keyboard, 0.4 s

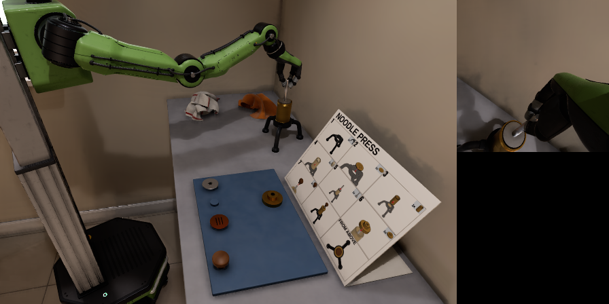R 226 445 1080, 4 100 2, 96 -4 28, 2, tips 15 35 124, 21 53 125, 4 53 126, -12 48 122. Base. Camera 701, 0 58 81, 100 0 0

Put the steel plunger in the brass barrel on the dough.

> a1 f14 x2
